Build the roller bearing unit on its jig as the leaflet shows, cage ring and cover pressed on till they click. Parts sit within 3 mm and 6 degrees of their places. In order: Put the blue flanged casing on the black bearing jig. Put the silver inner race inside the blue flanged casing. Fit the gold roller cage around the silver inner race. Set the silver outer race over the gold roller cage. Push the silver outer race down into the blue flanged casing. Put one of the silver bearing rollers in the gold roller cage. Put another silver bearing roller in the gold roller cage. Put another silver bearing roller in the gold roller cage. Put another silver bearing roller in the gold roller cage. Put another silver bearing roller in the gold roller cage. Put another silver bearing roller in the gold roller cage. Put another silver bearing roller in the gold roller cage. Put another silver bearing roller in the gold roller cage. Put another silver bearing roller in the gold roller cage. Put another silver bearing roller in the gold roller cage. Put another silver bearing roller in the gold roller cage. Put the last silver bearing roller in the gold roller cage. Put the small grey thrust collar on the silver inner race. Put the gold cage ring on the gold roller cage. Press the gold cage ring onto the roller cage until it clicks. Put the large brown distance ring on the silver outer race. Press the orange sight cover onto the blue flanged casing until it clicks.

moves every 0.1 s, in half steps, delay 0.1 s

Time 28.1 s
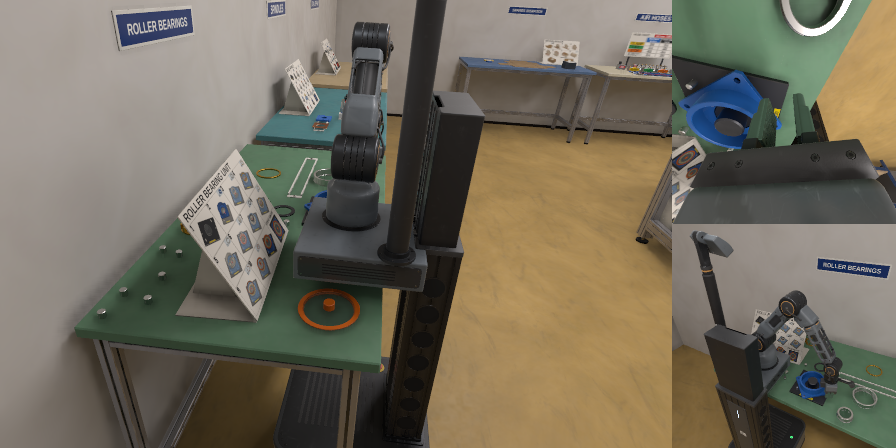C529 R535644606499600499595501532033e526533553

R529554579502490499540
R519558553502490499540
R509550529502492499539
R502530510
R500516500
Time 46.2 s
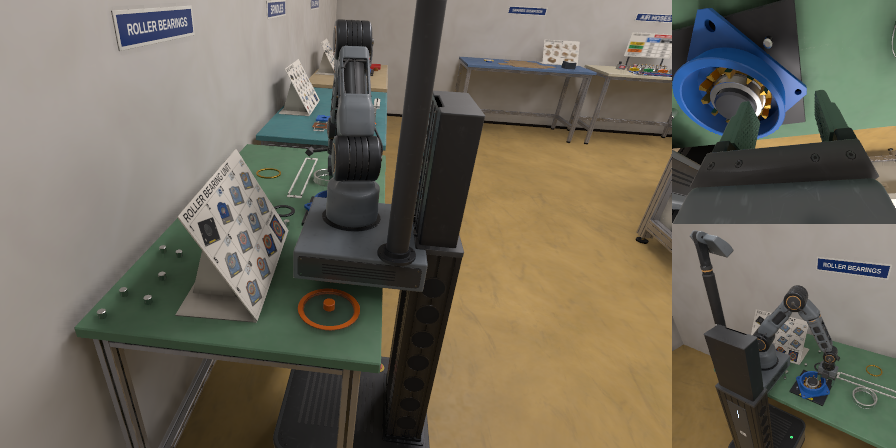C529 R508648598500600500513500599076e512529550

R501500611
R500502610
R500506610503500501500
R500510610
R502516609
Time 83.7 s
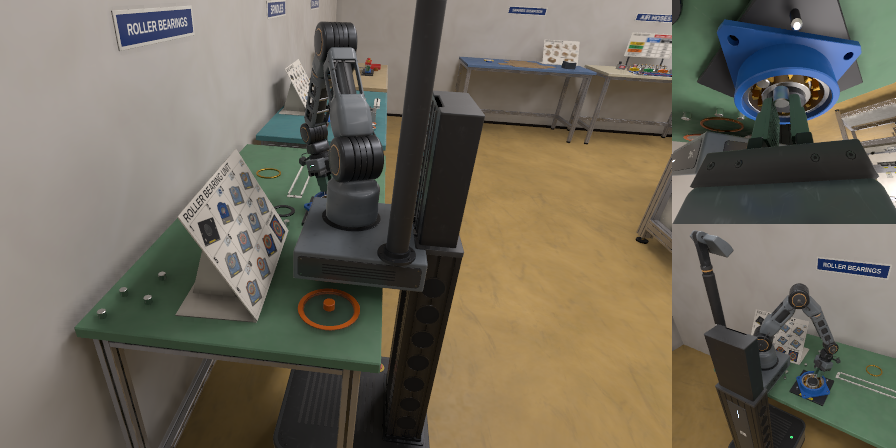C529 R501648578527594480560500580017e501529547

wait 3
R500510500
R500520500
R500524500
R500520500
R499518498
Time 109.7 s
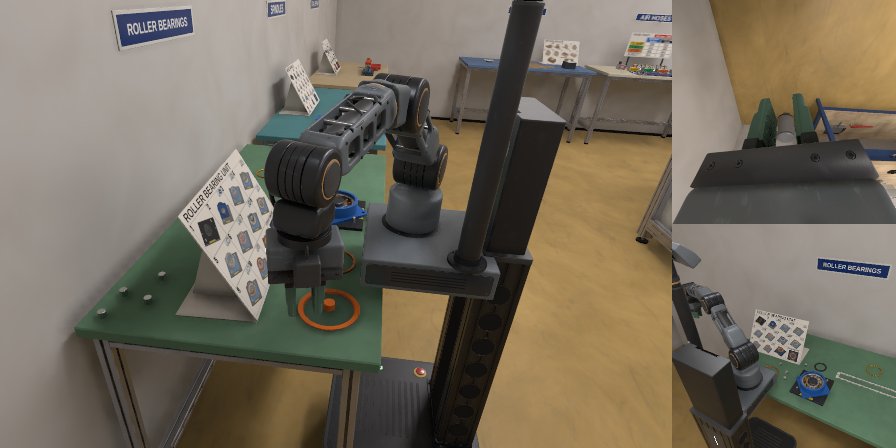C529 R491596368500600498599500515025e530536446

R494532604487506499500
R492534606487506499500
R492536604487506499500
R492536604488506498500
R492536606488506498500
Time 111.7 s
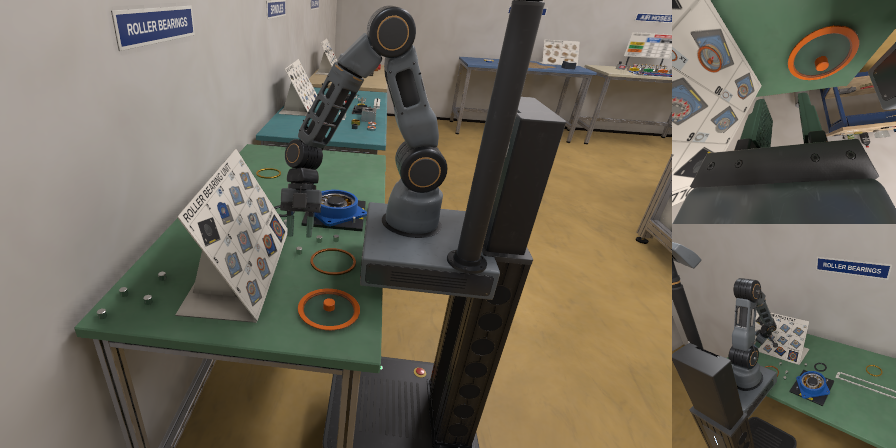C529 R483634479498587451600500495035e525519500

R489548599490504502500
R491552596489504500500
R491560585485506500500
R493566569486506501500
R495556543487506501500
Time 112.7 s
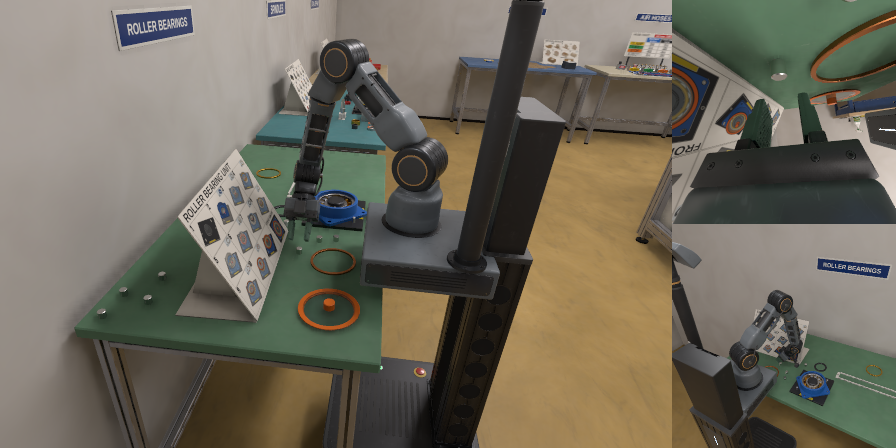C529 R480655507492577436599500487035e507537525

R500500500
hold
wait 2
R500510500
R500520500
R500526500
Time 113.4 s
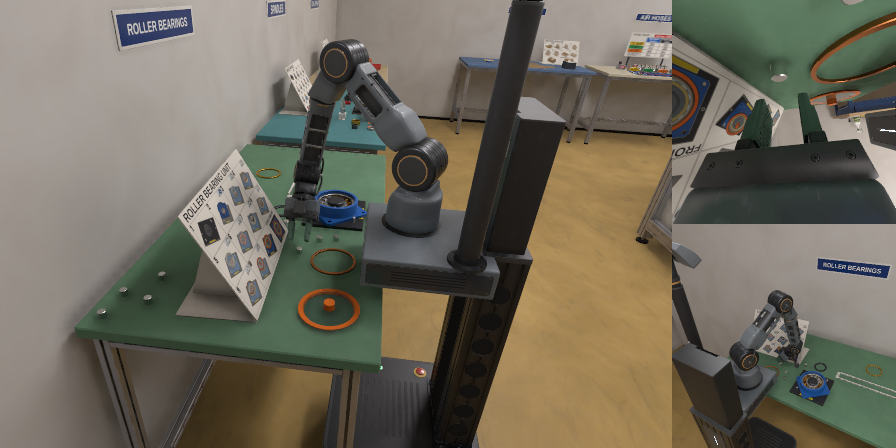C529 R480657507492577437599500488035e505539526

R500526500500500500492
R502522499
R500516500
R500508500
hold
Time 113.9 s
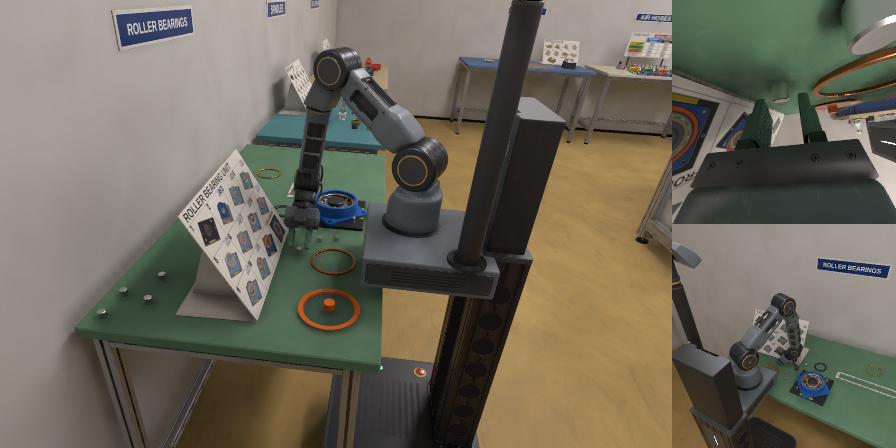C529 R480662507492577436599500488031e503543528

hold
R500500500500500500481
hold
hold
hold
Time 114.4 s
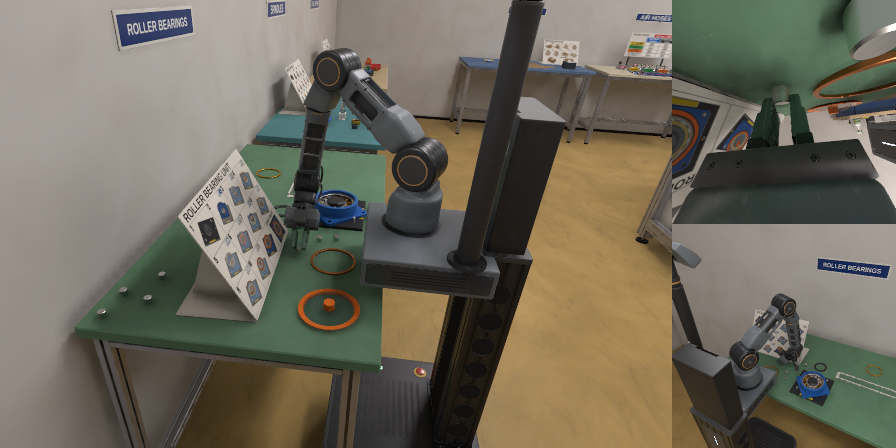C529 R480662507492577436599500487017e503543528

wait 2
R500484500500502500500
R500464504500506500500
R505438517500516500500
R509424535498522501500
R518430557498526501500
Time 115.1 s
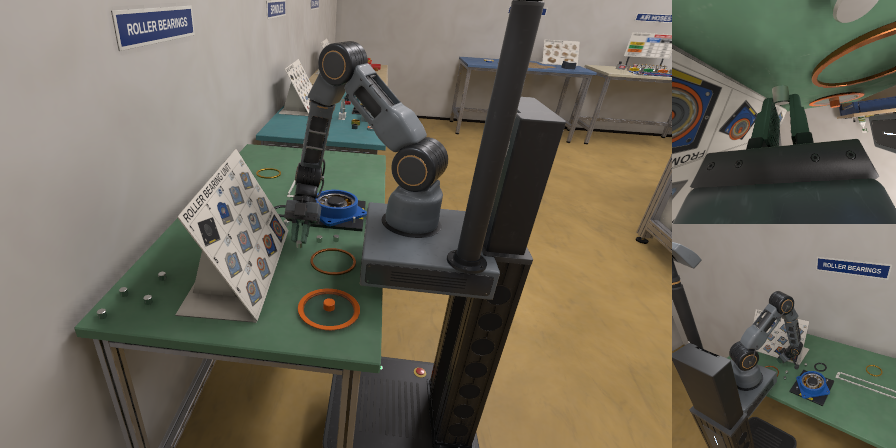C529 R481653510487577437598500480017e512533526

R524448577499524498500
R529466590499522498500
R531480595500520500500
R534492596500518500500
R534500598500514500500
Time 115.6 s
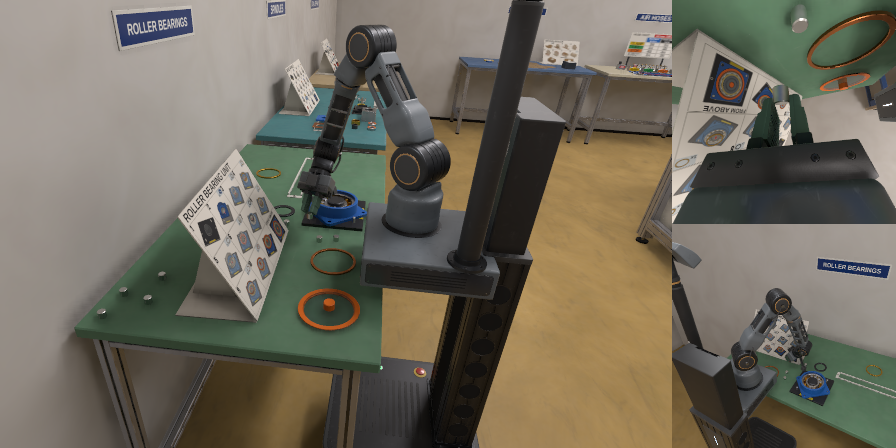C529 R488642531474576441592500460017e526529533

R534504598500514500500
R534508596500514500500
R531512589502516499500
R526516578501518497500
R517516554499516498500
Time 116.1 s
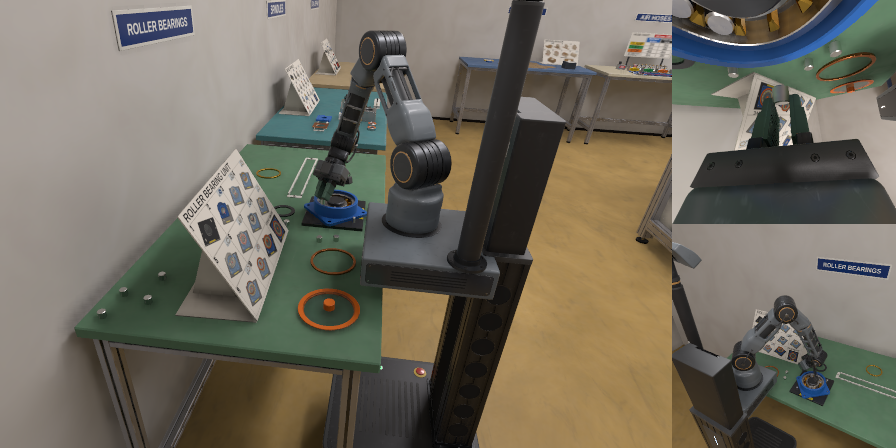C529 R497644555466576445585500447017e533534545

R509516529500512500500
R503512512502508499500
R501508504502506499500
hold
hold
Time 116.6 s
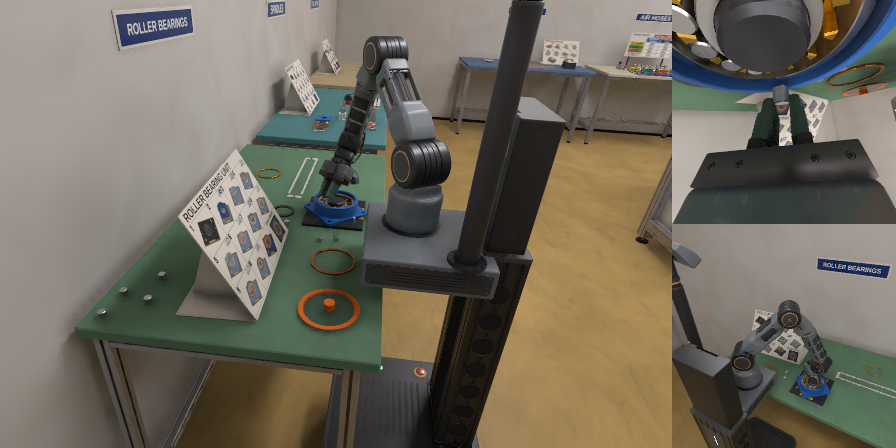C529 R499647561462577449580500440017e534536548

hold
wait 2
R500510500508500503500
R500518500513500506500
R502522499510500505500
R502522499
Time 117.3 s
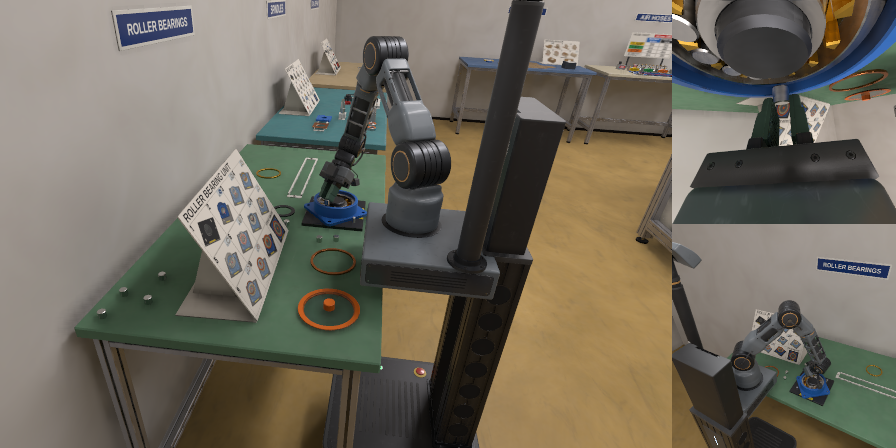C529 R499649561460579453580505440017e534536548

R500520500
R498516501
R500510500
hold
hold
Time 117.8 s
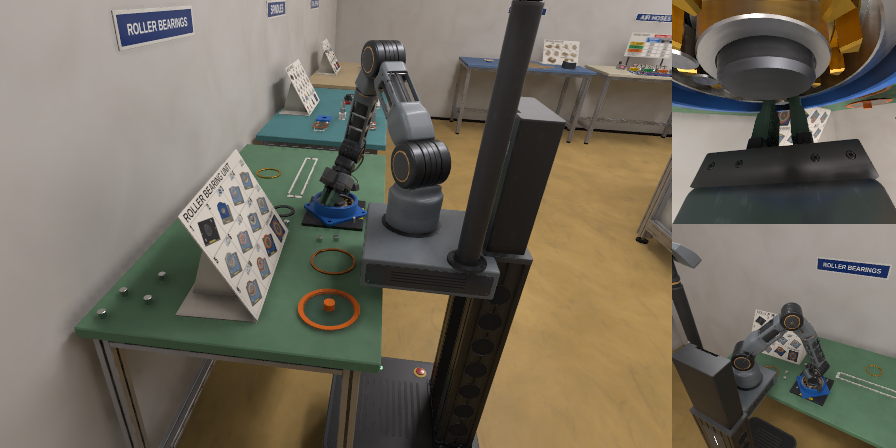C529 R499653561459579454580506440017e533538550

R500500500
R500500500500500500510
R500500500500500500507
hold
hold
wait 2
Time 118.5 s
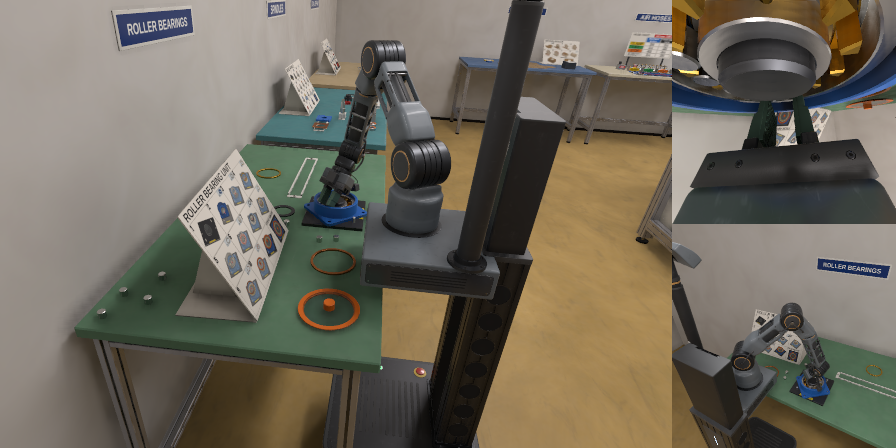C529 R499653561459579454580506440024e533538550

R500498500
R500484500
R500468496500498500500
R506462476497486499500
R512466454497474499511
R516476427497470499500
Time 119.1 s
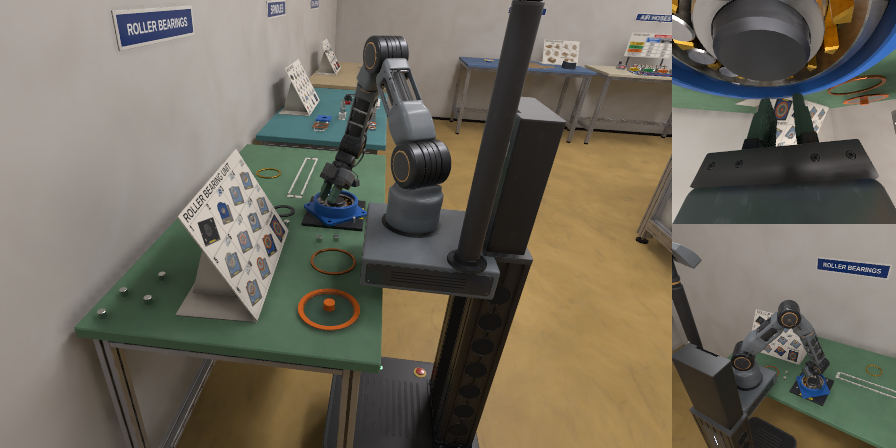C529 R500647558463579451584505445024e534533545

R520488404497470497500
R523500394495470498500
R524512398495468498500
R520530415495466498500
R516542436497466497500
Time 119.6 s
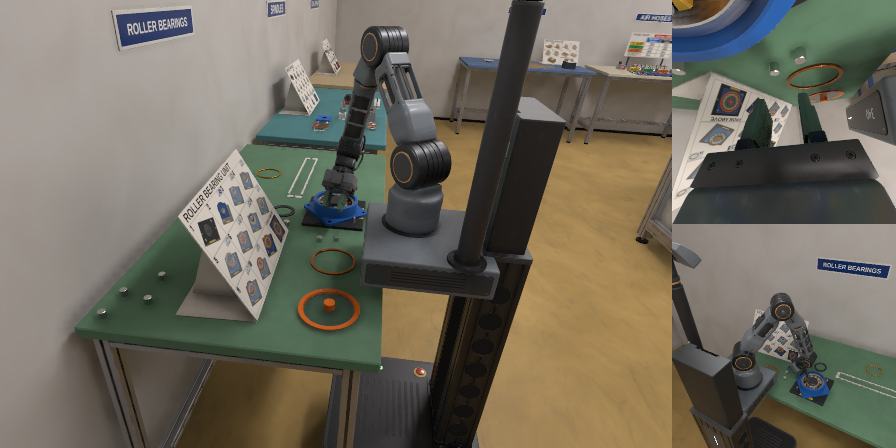C529 R505647533480578440596502471035e529530538

R511542463497474497500
R507532484497484499500
R503520497500492500500
R500508500500496500500
R500502500
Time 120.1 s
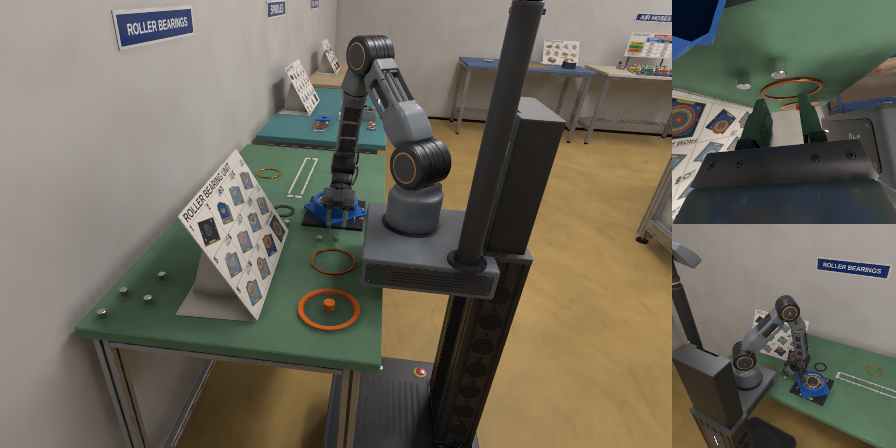C529 R507655526492577436599501488035e523535541

hold
hold
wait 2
R500510500
R502522499
R502528499502500499500
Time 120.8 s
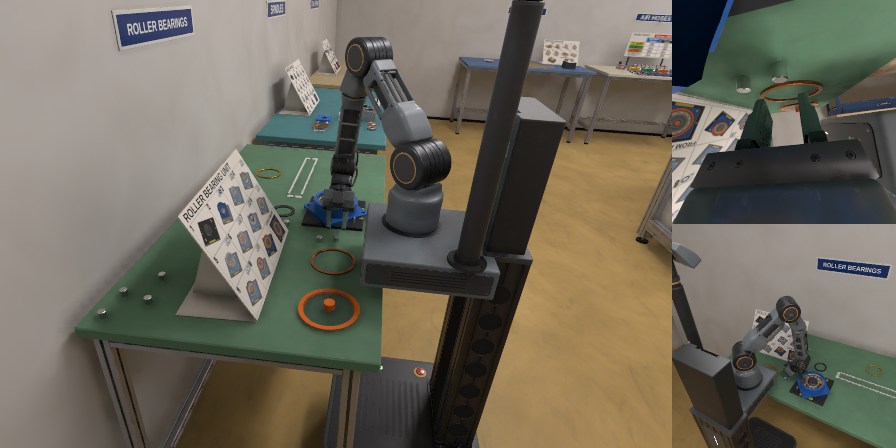C529 R507658526492576436599501488035e522537543

R500526500502500499492
R500522500
R500518500
hold
hold
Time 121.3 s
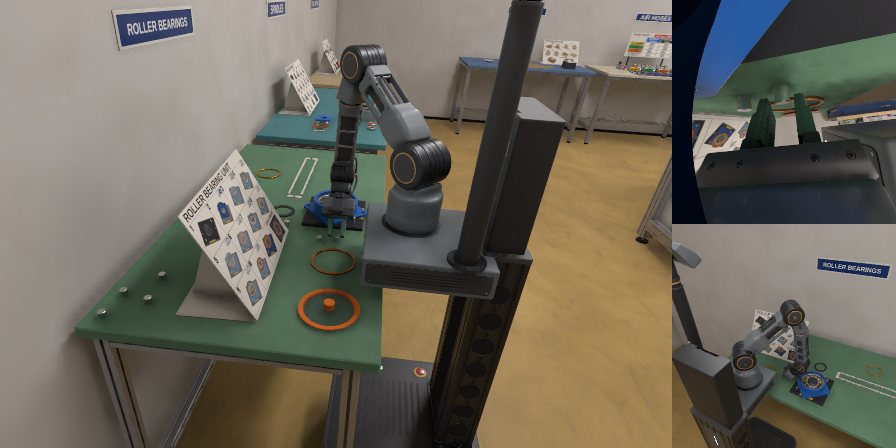C529 R507663526492577436599500488027e520542545

R500500500
R500500500500500500481
hold
hold
hold
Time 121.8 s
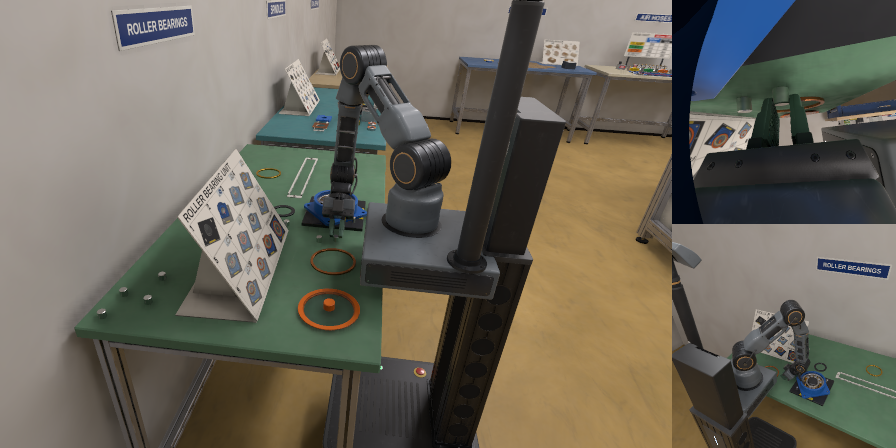C529 R507663526492577436599500488016e520542545

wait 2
R500482500
R501462502
R500438511
R497422525
R496424549
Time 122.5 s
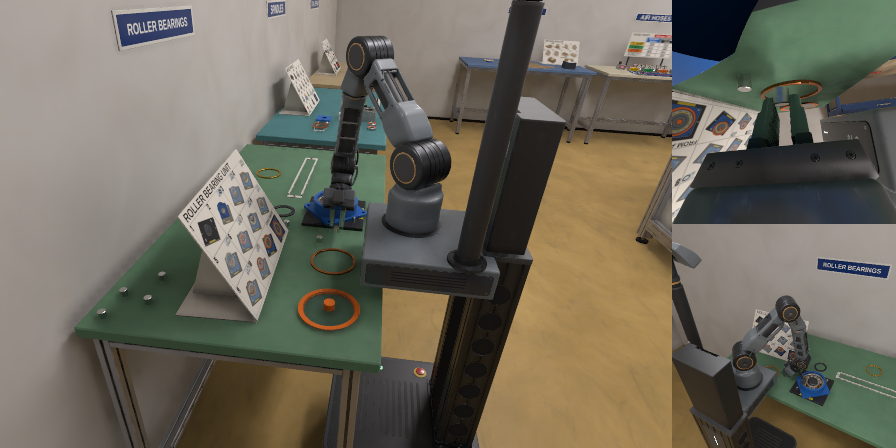C529 R507651529492577437599501488016e526532539

R496440572
R495466590
R496488598
R495504592
R497512579
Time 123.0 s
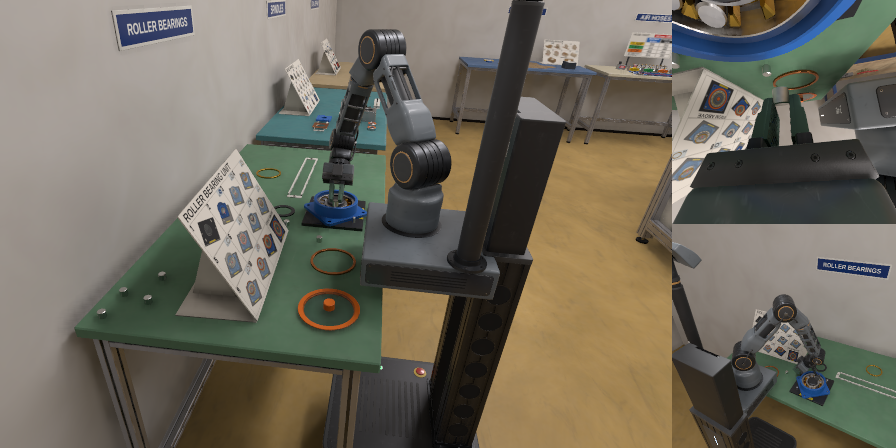C529 R506643551492577436599500488016e531533543

R497518553
R498518529
R499512509
R499506503
hold
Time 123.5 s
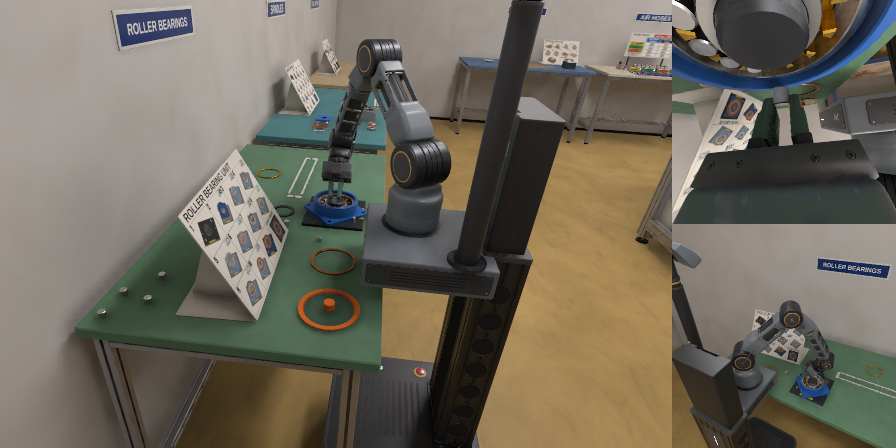C529 R506646559493577437599500488016e530538548

hold
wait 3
R502512499
R502522499
R502524499
R501522502
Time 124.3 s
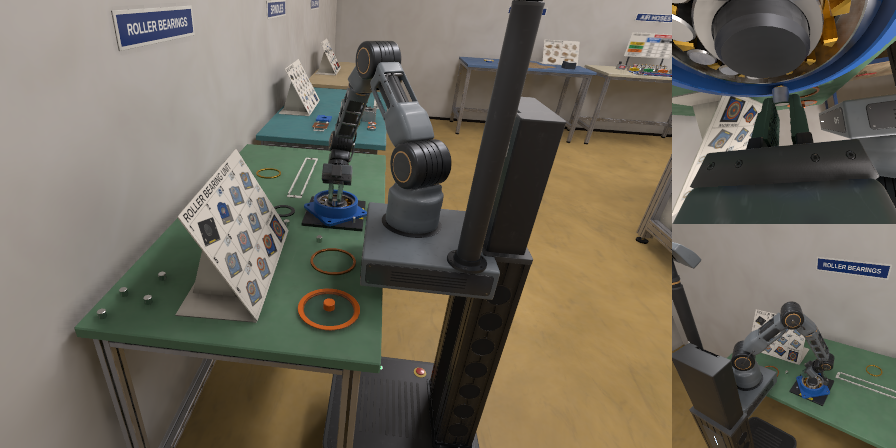C529 R506649558493577436599500489016e529540550

R500520500
R500520500
hold
R500504500
hold
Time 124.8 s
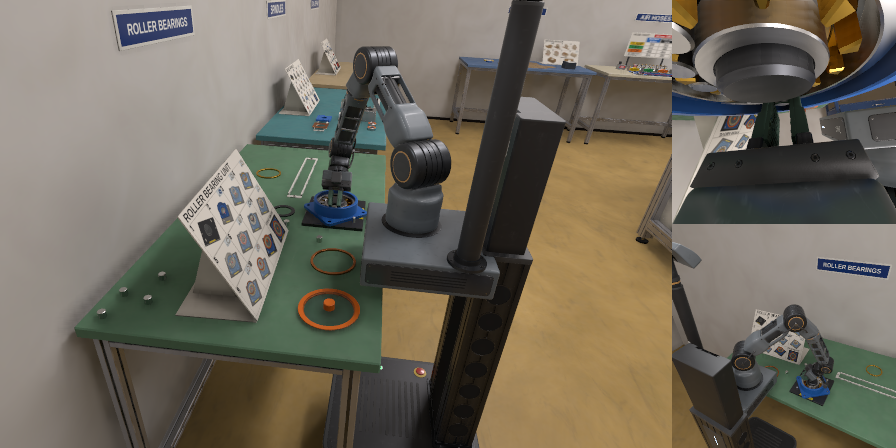C529 R506653558492577437599500488016e528543552

hold
R500500500500500500510
R500500500500500500507
hold
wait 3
R500490500
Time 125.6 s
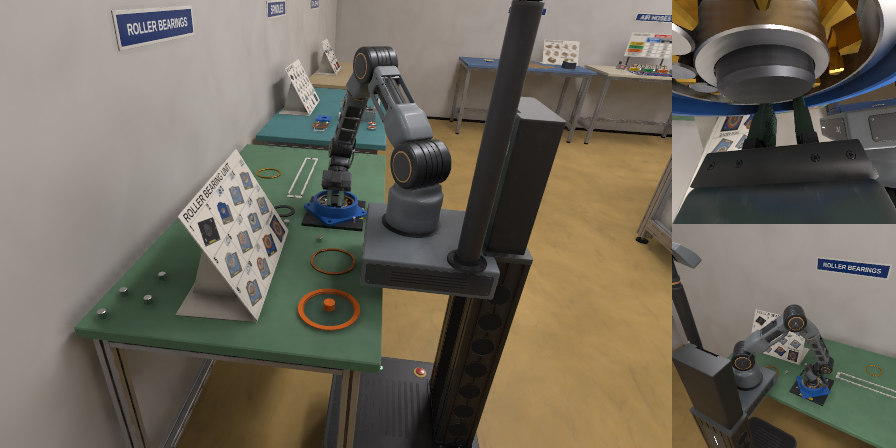C529 R506653558493577437599500488023e528543552

R500472500
R481462495
R449464486
R418474478500500500511
R404486474
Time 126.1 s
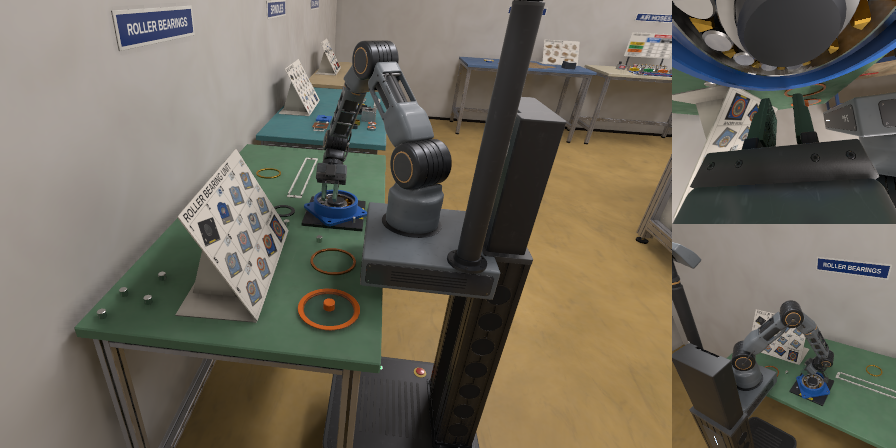C529 R496646556493577437599500488023e525538546

R398498471
R396508470498500501500
R404522474
R418538477
R444544483
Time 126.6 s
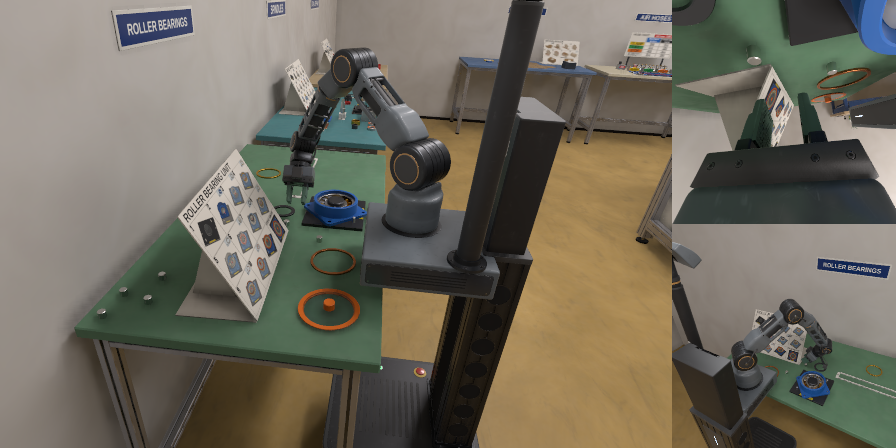C529 R471649549493577436599500489034e511546542

R470540490
R490528497
R498514501
R501506502
hold
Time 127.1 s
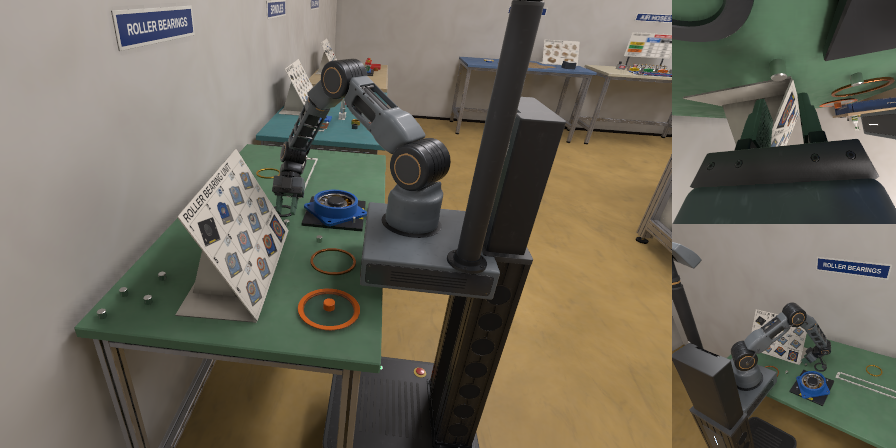C529 R467655548492577436599500489034e508551543

hold
R500500500
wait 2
R500510500
R500520500500500500493
R500526500
R500524500
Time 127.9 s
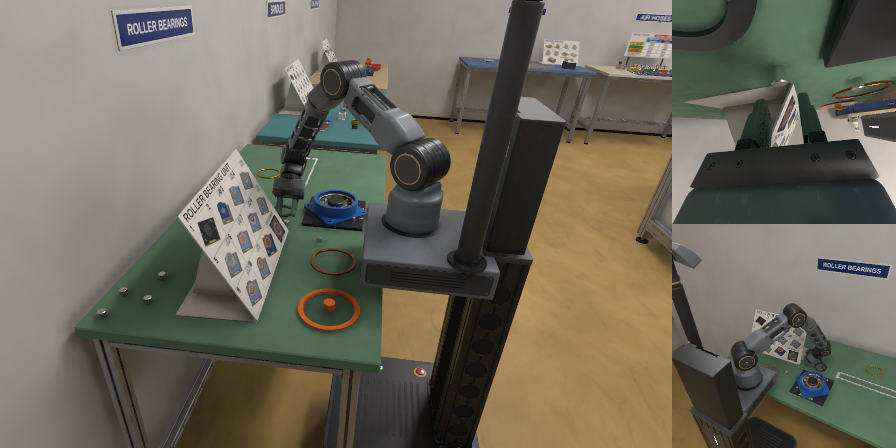C529 R467659548492577436599500489034e507553544

R500520500
R500516500
hold
hold
R500500500500500500481
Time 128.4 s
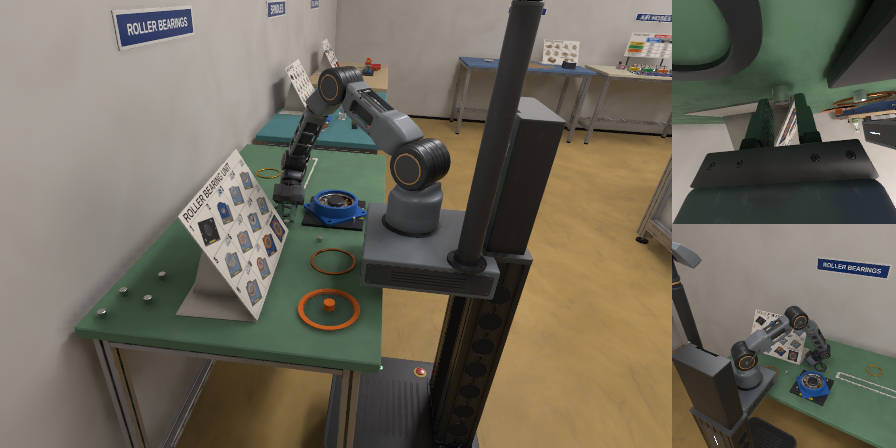C529 R467662548492577436599500489027e506556545

hold
hold
hold
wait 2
R501484502500498500500
R505464502500492500500
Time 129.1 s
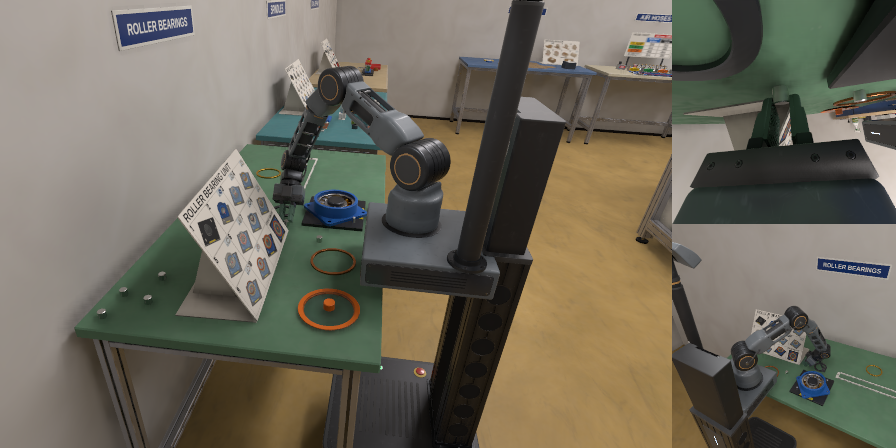C529 R467662548493577436599500489017e506555545

R519438503500484500500
R535422508500476500500
R560428515500472500500
R579444520499470498500
R593466523499472498500
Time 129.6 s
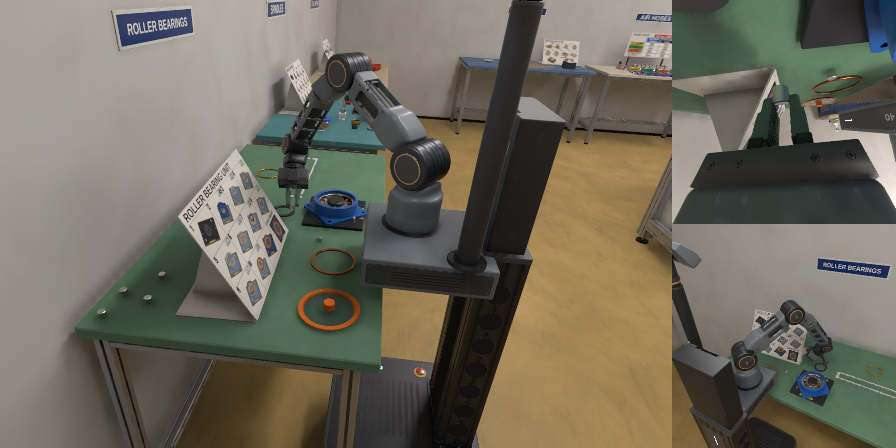C529 R477646550504577436600501507017e514543542

R598482526499476498500
R603494526499478498500
R603502526500480500500
R594508525500480500500
R582512522500480500500
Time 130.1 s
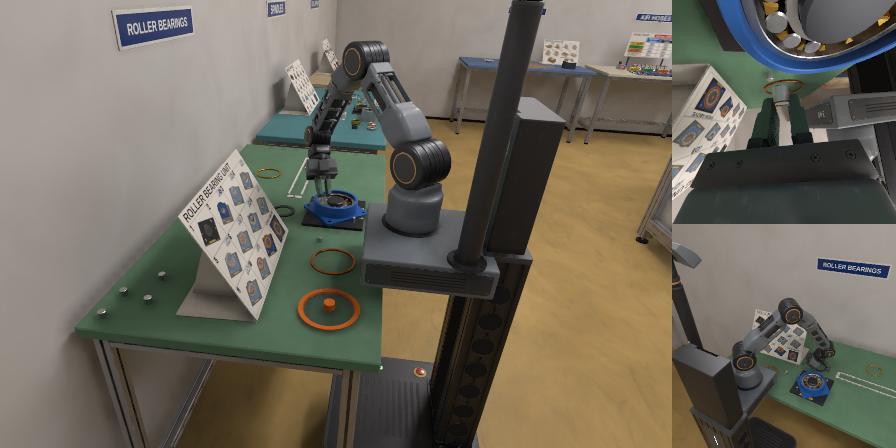C529 R505643557518577439596500528017e524538545

R555514515499482498500
R531514507499484498500
R514512503
R505508502500494500500
hold
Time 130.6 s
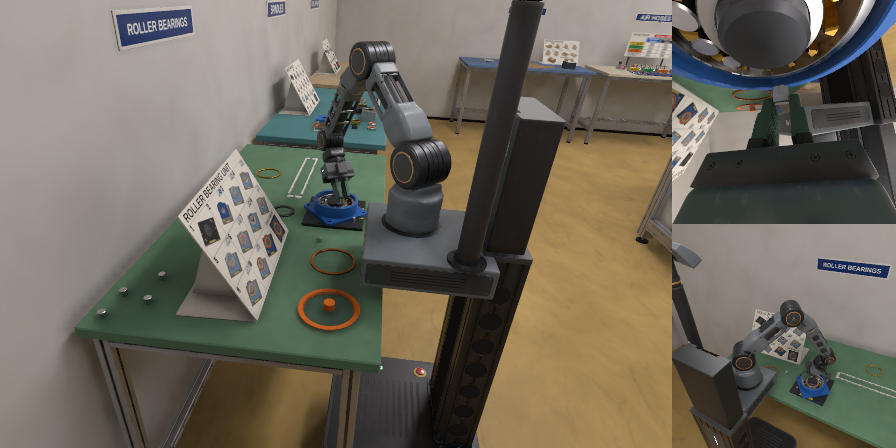C529 R513646560525576441592500538017e526539547

hold
hold
hold
hold
R500510500
R502520499
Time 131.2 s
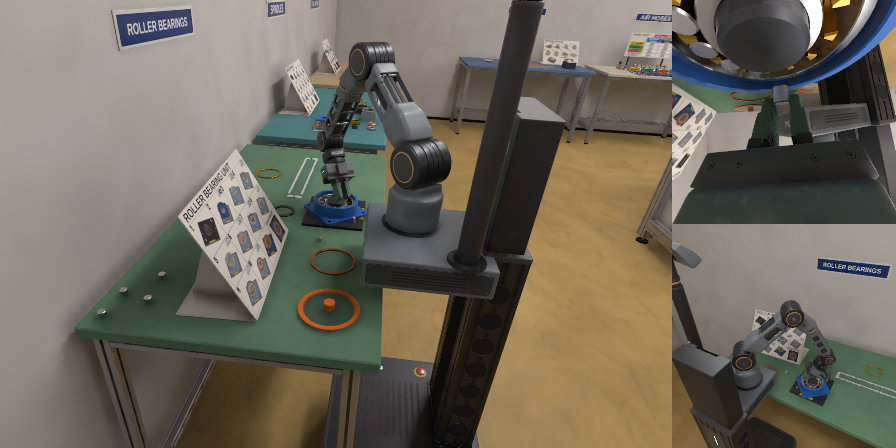C529 R513647560525576441592500540017e525540547

R502524499
R500522500
R500520500
R500518500
R500512500
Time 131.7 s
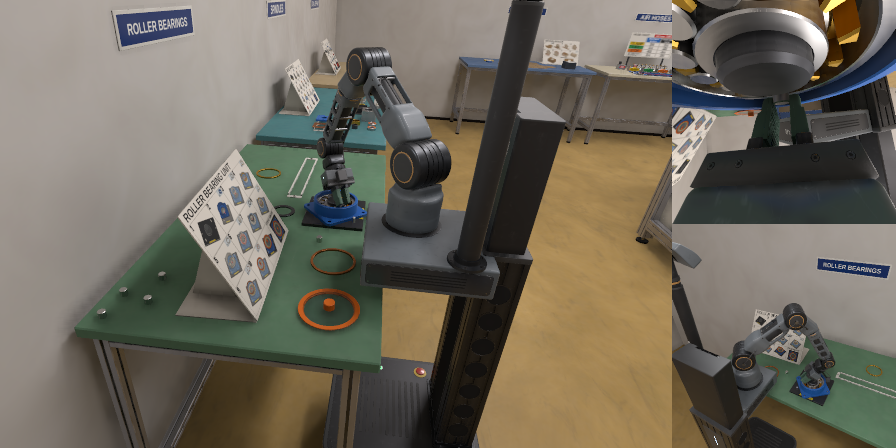C529 R514653560525576441592500540017e524544550

hold
hold
hold
R500500500500500500510
R500500500500500500506
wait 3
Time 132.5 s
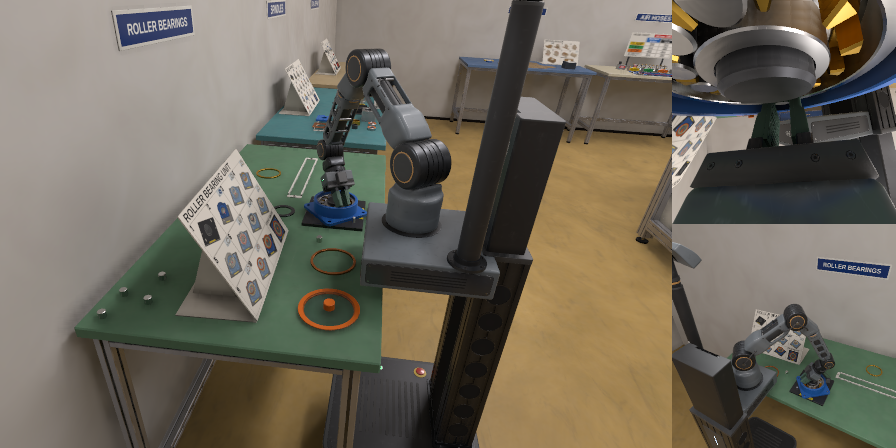C529 R514653560525576441592500540023e524544550

hold
R500490500
R500474500
R491462482
R477464453
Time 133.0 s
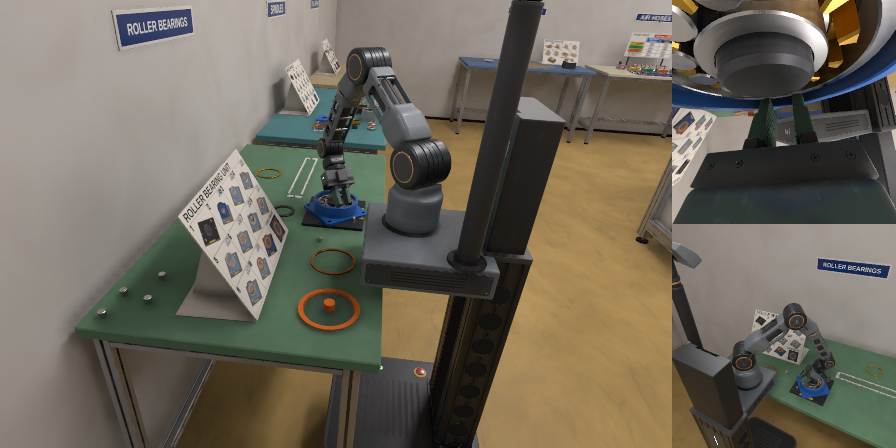C529 R513649558525577441592500539023e524541548

R464474426500500500511
R457486412
R453496407500500500500
R452506405
R457520412
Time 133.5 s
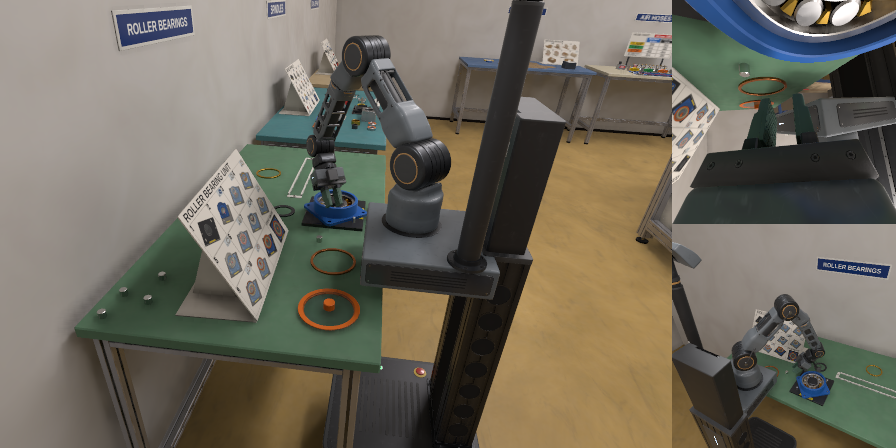C529 R503645539526577441592500540032e518534535

R464538426
R474544450
R487538473
R496526491
R499514498
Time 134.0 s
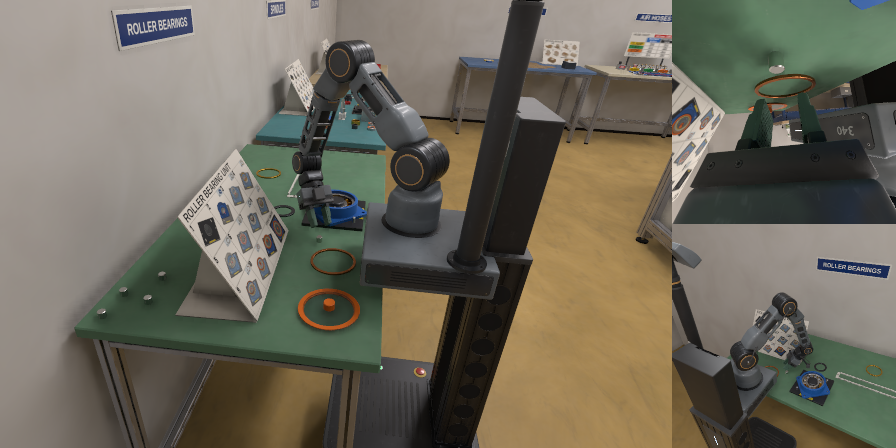C529 R496654524526577441592500540034e509539533

R498506501
hold
hold
hold
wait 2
R500510500
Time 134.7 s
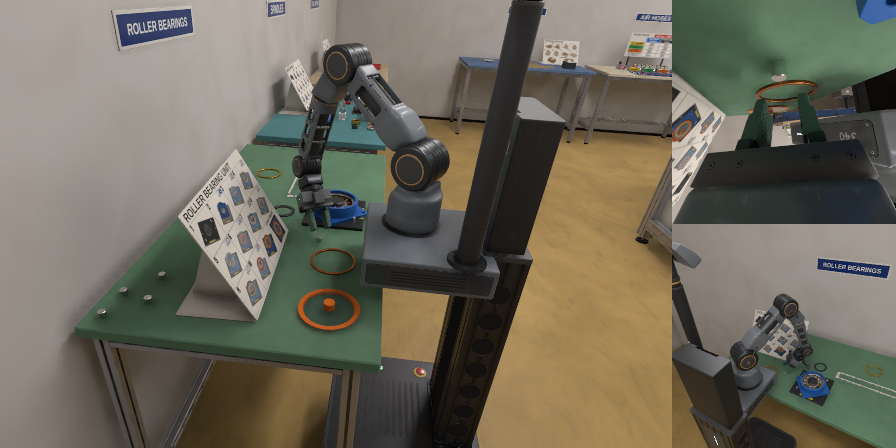C529 R496655524525577441592500540034e509540533

R502522499
R503526501
R501526502502500499493
R500522500
R500518500
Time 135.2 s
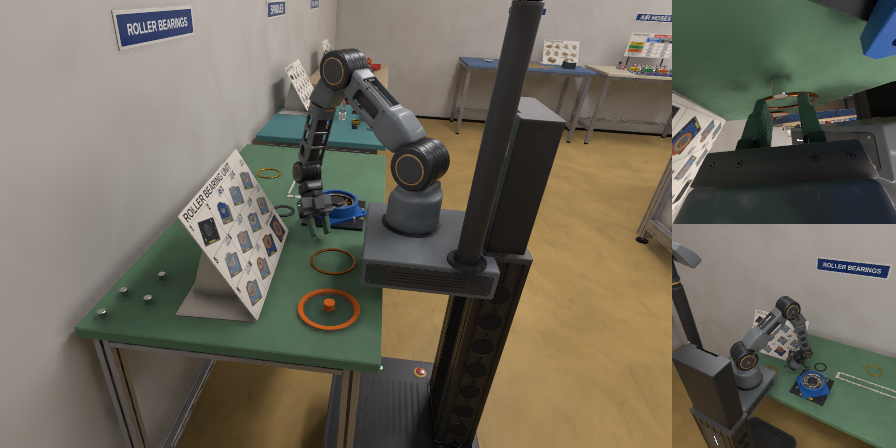C529 R496662524526577441592500540034e506544535

R500508500
hold
R500500500500500500481
hold
hold
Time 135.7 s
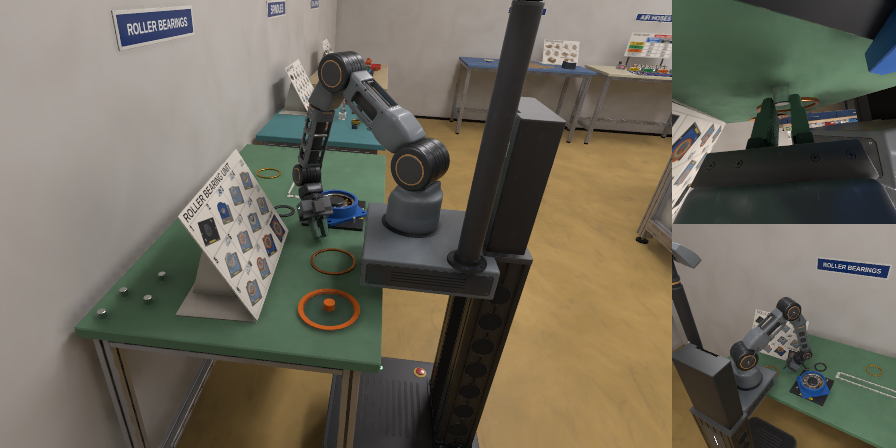C529 R496663525525577441592500540017e506545536

hold
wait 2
R500486500500504500500
R503468503500510500500
R511452513500520500500
R521444526500528500500
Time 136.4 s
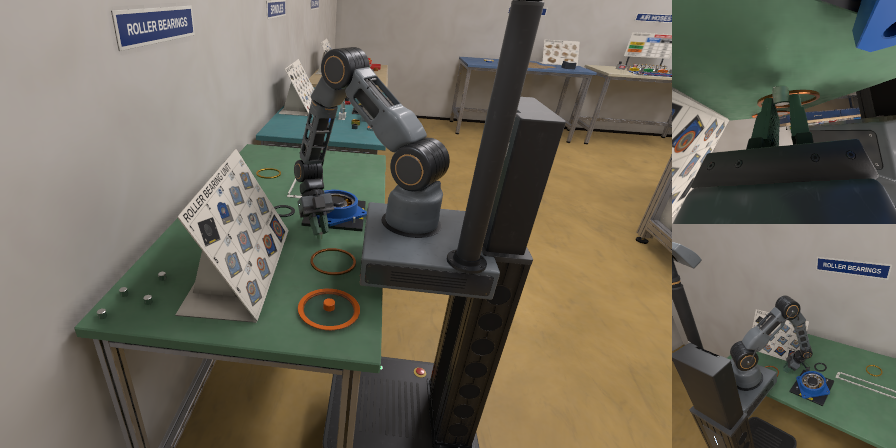C529 R497655526519577439595500530017e510540535

R534446543498532501500
R545454555498532501500
R554464565500530500500
R557472568499528498500
R556476566499528498500
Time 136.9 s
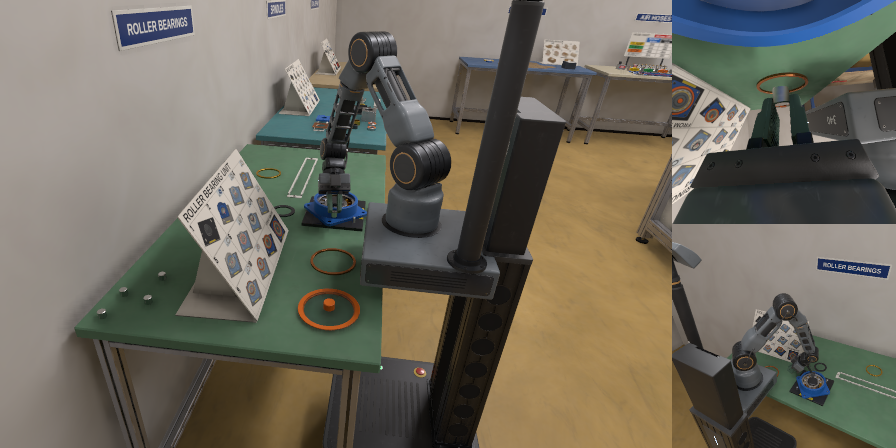C529 R511645542501577436600500502017e528532540

R552480561500526500500
R540484547500518500500
R524490529502512499500
R510496515
hold
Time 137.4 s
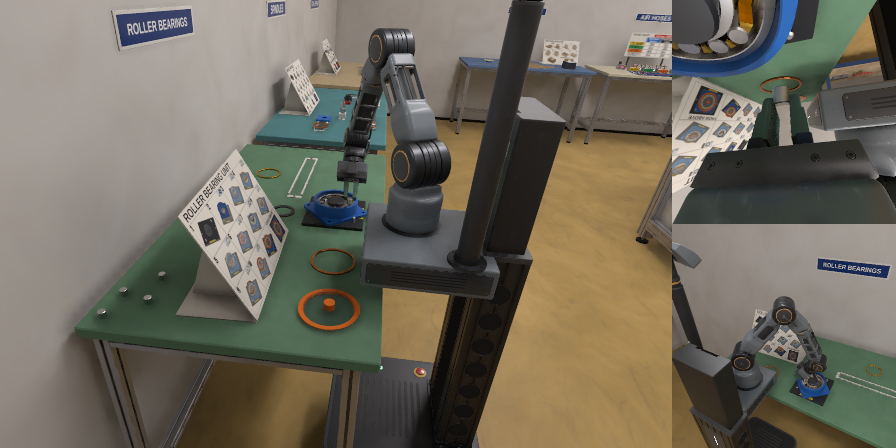C529 R518642551492577437599500489017e537530543

hold
hold
B503500500
B514500500
B530500500
R494502500499500498500 B544500500
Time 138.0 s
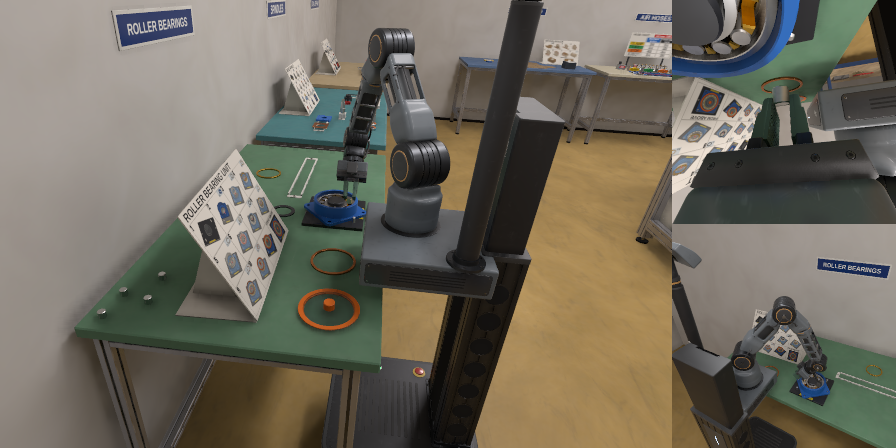C529 R513642551492577437599501489017e531531544

B553500500
R500500500 B557500500
B555500500
B549500500
B537500500
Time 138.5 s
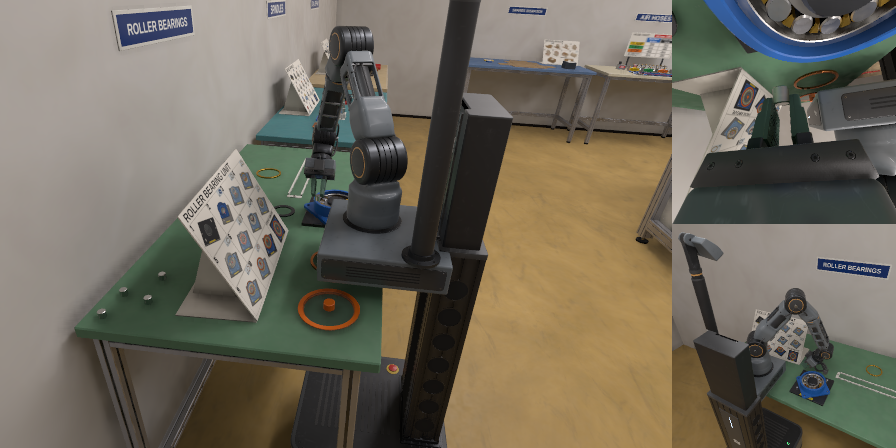C529 R487642555493577437599500489017e503531547

B522500500
hold
hold
hold
hold
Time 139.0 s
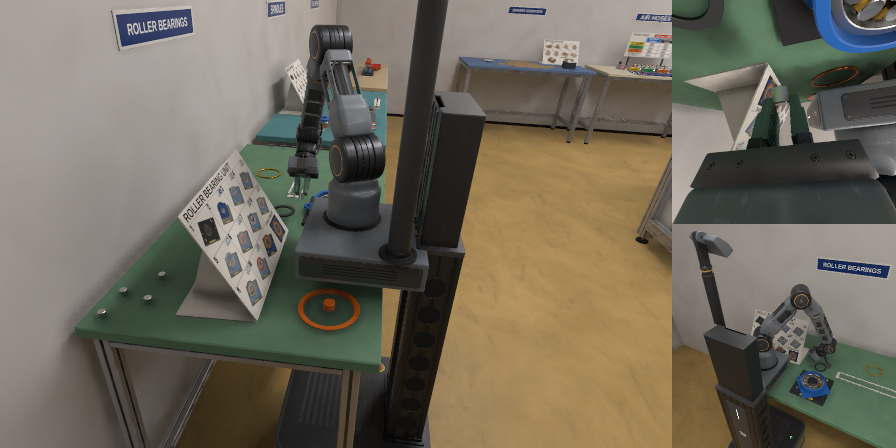C529 R479642556493577437599500489017e498531548

hold
hold
R516500502500490500500
R535500506500478500500
R547500510500470500500
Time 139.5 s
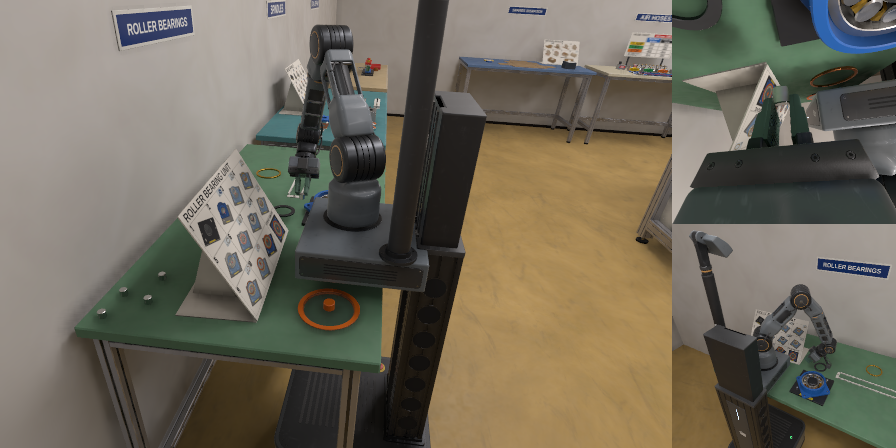C529 R482642556498577436600500496017e499531548

R551500510500464500500
R553500509500464500500
R553500509500464500500
R554500511499464498500
R554502511499464498500
